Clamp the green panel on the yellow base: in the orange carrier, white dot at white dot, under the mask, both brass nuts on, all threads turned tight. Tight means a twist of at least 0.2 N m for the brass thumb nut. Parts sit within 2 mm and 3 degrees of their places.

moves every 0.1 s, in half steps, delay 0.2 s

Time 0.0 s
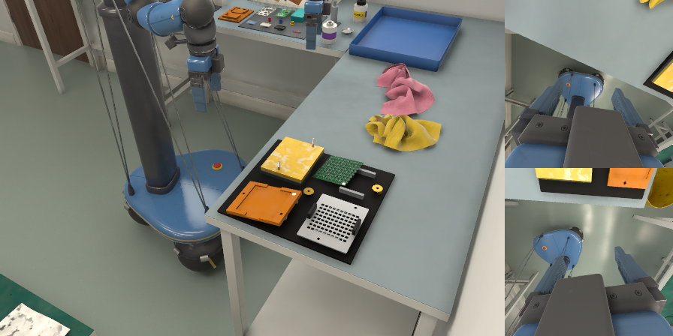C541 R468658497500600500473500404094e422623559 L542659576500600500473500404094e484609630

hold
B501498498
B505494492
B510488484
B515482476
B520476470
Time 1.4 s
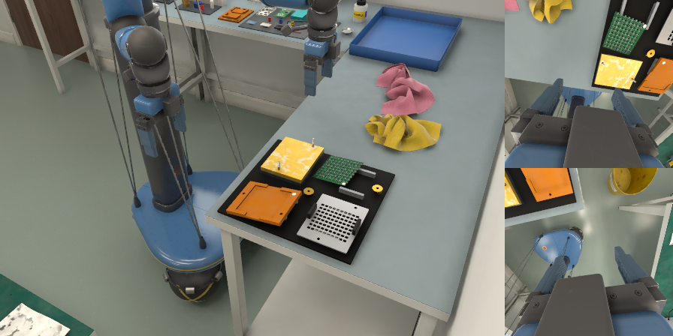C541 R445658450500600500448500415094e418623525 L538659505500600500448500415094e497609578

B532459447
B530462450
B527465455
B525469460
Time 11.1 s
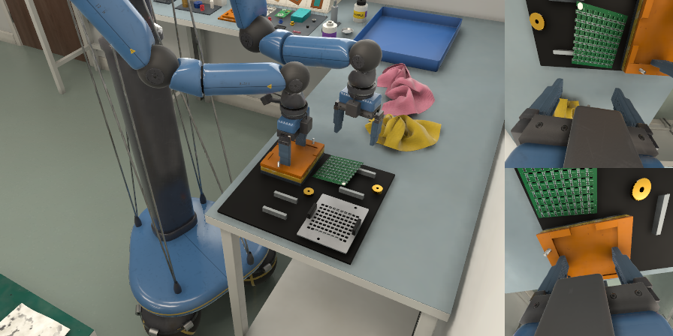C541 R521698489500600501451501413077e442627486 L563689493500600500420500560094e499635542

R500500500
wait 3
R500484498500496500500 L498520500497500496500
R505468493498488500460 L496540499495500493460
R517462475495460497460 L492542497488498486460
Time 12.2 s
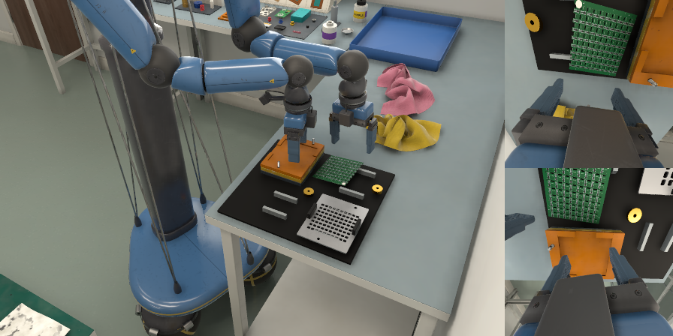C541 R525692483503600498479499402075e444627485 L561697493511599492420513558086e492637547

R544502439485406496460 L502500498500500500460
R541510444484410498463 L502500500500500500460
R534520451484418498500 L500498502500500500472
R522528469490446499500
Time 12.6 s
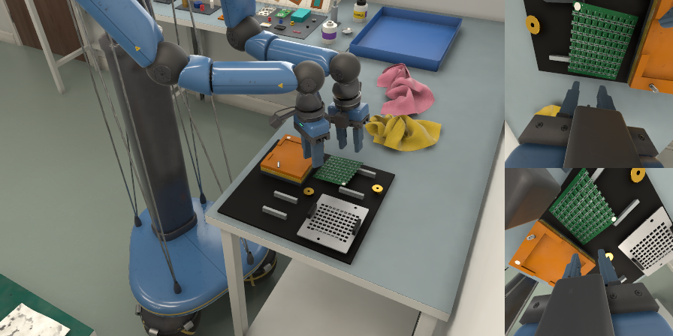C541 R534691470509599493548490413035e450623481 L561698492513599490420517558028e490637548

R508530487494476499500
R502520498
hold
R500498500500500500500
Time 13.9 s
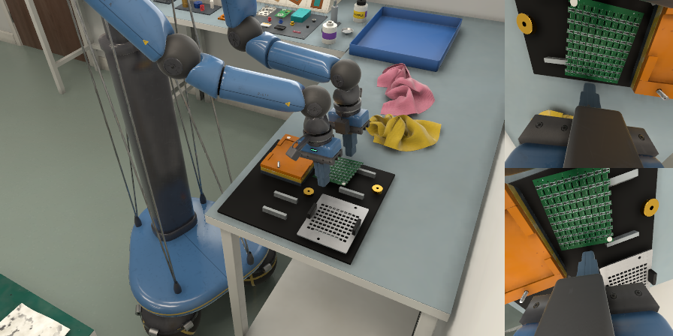C541 R539703463513599490579484441000e457617478 L561703492513599490421517559000e491637548

R505502509 L493502493
R505498505 L495500495
R505498505 L497500494
hold
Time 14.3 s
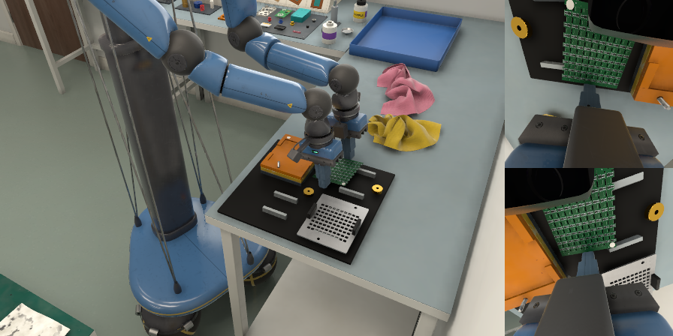C541 R540705464513599490579483441000e459615478 L560705491514599490421517559000e491637547

hold
R505480505 L495482495
R503458506502500500500 L495460495
R492436501504506499500 L490438485500506502500
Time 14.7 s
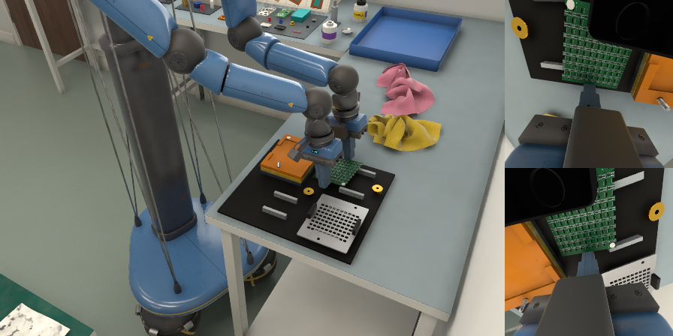C541 R540705464513599490579483441000e460615478 L560705491514599491421517559000e491637547

R475430493506514499500 L480428473502516502500
R447452483508528499500 L463448451505530503500
R424482474510542501500 L446478431507544505500
R415496469512548502500 L438494420509550507500
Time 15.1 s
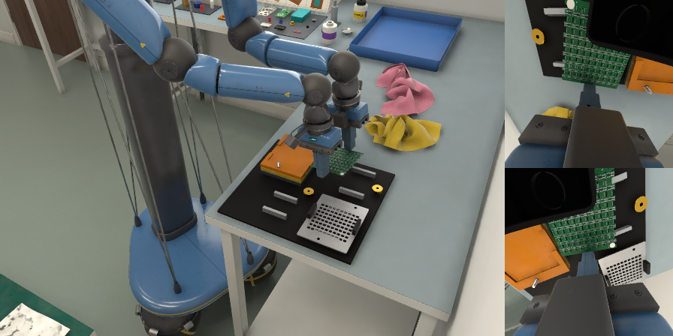C541 R537693463512599490576485437000e452621478 L558693488514599492424516563000e491637547

R417498469512548502500 L438498416509550507500
R421498473510548503500 L436500416507550507500
R424498474508548503500 L432500419507550507500
R428496476508548503500 L430502421505548509500
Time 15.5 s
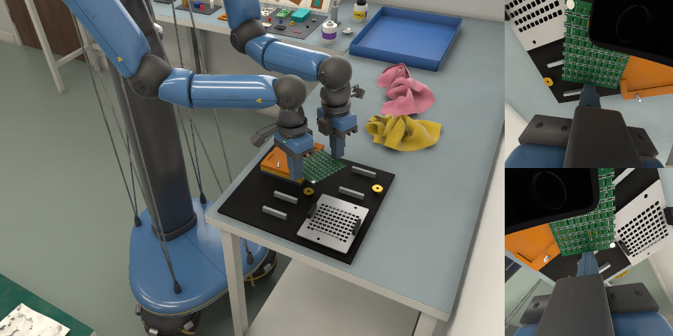C541 R519691456507600494551492414000e437630477 L547690473509600495449508586000e494636539

R434498475506546503500 L433506425505546509500
R442518478505540503500 L436526432503542508500
R455538482504532501500 L446546443503534508500
R476542489504520499500 L463550467501520506500
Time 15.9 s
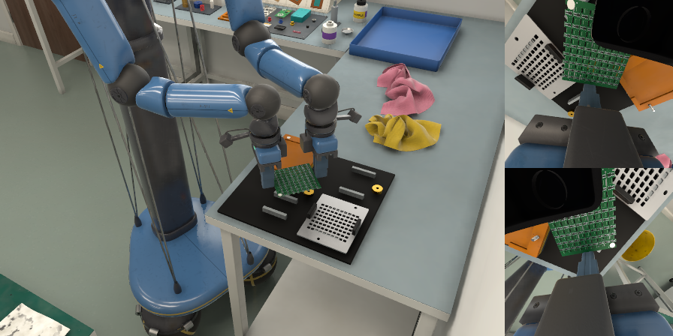C541 R502692450501600498517498401000e425634476 L534691456504600499483502598000e496633527

R495538495 L482542486499508504500
R504528499500502498500 L492530499
R506514501 L494518501
R506506499 L492512501
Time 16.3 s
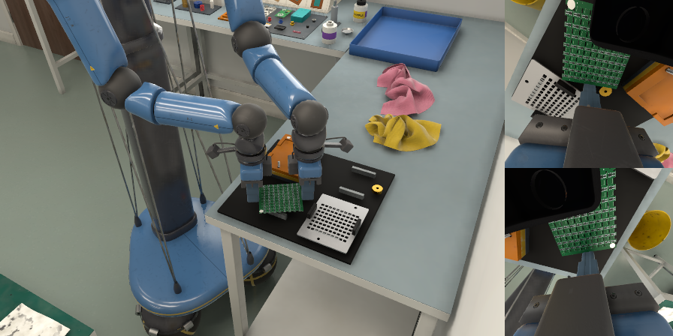C541 R494701447499600501501501400000e421635477 L527700447501600500499500600000e496630521

R506502499 L492506501
hold
R506498499
R502498500 L498502502
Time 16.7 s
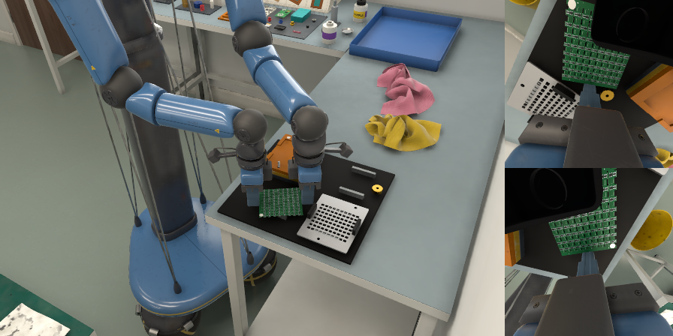C541 R494703448499600500501500400000e421635476 L527703447501600499499501600000e496630520

R500498500 L502502502
R496498499 L504500501
R492498499 L504498501
hold
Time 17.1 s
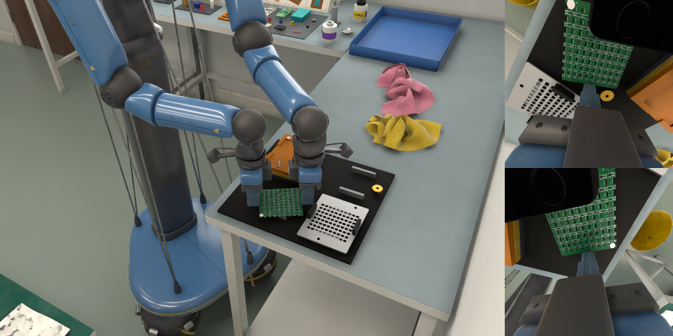C541 R494703447500600500501500400000e421635477 L527703448500600500499500600000e497630520

L502500500
hold
hold
R505486495500490500500 L495484505500488500500
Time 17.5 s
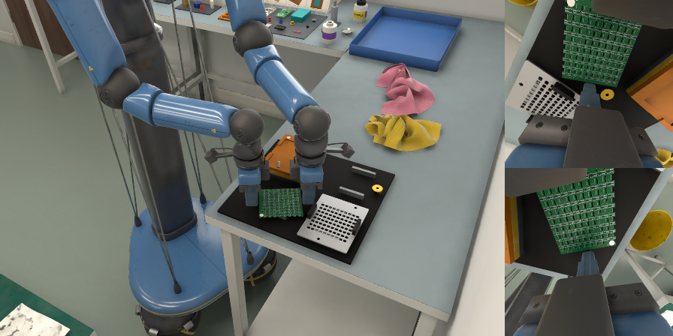C541 R493703447500600500501500400000e420635477 L528703448500600500499500600000e497630520

R511474490500474502500 L490468514500470498500
R520468481501450504500 L488450532500446498500
R529470474501428504500 L491440550499426496500
R536480469501416504500 L506458570499416496500
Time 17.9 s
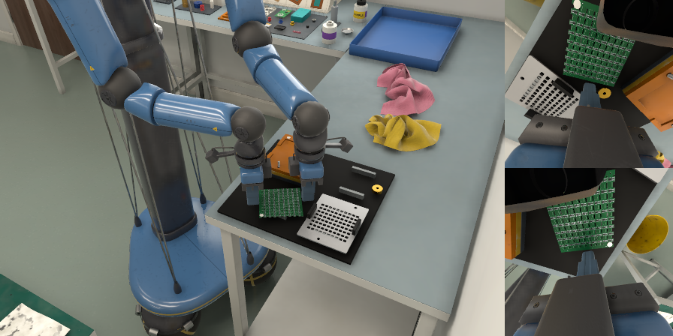C541 R495700446499600500510501401000e421635476 L527700449501600500488500599000e496631522

R538494466503410504500 L513482575499412496500
R539498464503408506500 L476498542497412496500
R539498464503408506500 L429504500497416496500
R535500465505412503500 L418516493495416497500
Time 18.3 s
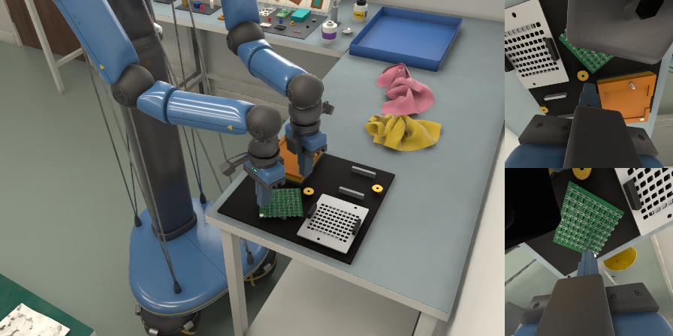C541 R502696440496600500566503425000e431631471 L527691463504600500433503574000e491635535

R530500468506420503500 L432524503495418495500
R523498477505440503500 L457522510495438497500
R516498488502462502500 L480516513496460499500
R509498495500482500500 L493508509498480500500
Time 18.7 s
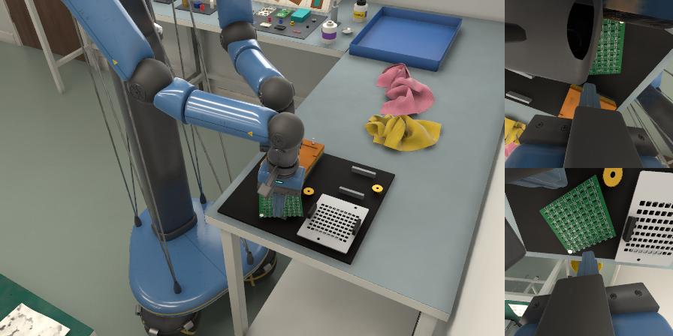C541 R510696432492600500598508481000e443625465 L512694463508600500402508519000e486637540

R504498499
hold
hold
hold
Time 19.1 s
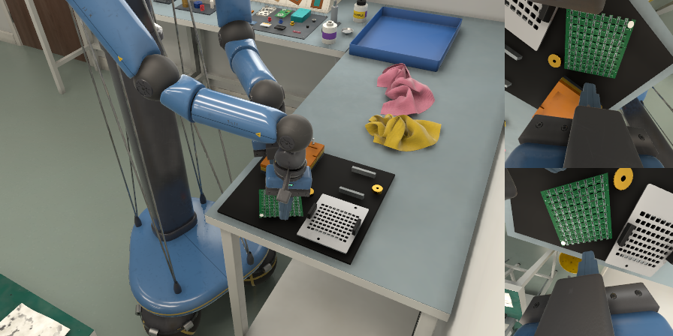C541 R512696430491600500600509499000e446622463 L510696465509600500400509501000e485637543

L500500500
R500506500500498500500 L500506500500498500500
R500516500 L500518500
R500522498 L498524500500498500500
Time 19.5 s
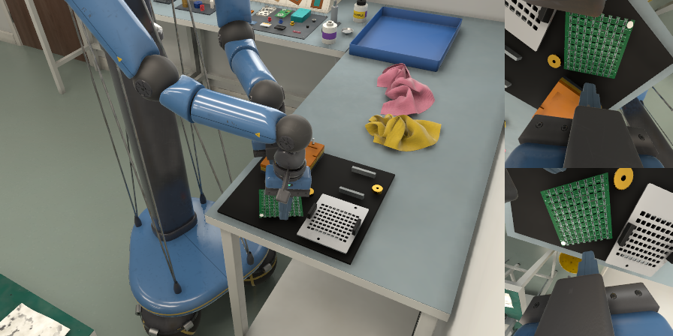C541 R512696430492600500600508499000e446622463 L509696465509600500400509501000e485637542

R500524498 L498526500
R498522502 L500522498
R499516506500498500500 L501516494
R501510508 L501510492
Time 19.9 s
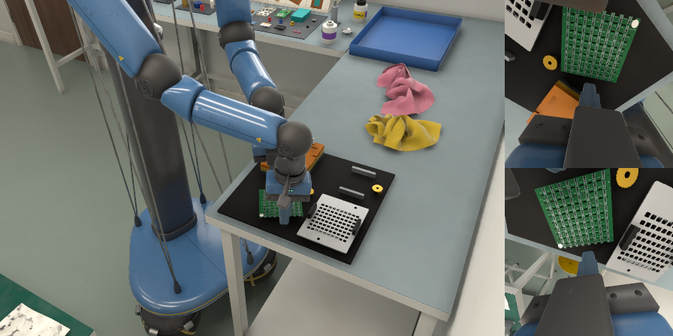C541 R512701430491600500600509500000e447621463 L509701465509600500400509499000e485637542

R501504510500500500500 L499504490
R499500510 L499500490
L499498494
R499500506
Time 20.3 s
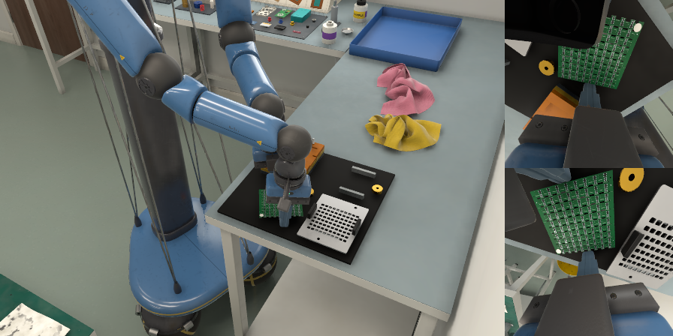C541 R512703431491600500600509501000e448621463 L509704463509600500400509499000e486637540

L501498494
L501498494
hold
hold
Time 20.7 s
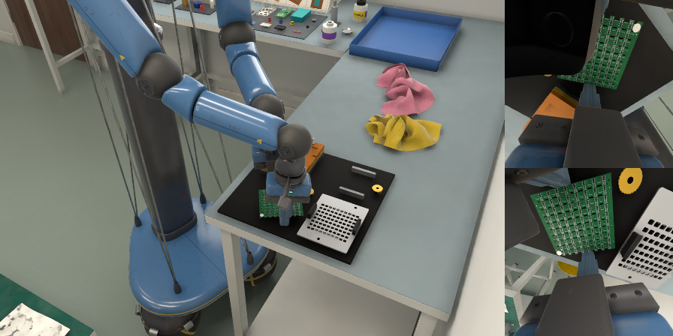C541 R512703432492600499600508500000e447621464 L509704463508600501400508499000e486636540

R497484506 L501480494
R497462506502502502500 L501460496498502500500
R494444513502510502500 L506440501498510500500
R489438522502522500500 L516434510498522500500
R483460537502540500500 L529456520496540499500
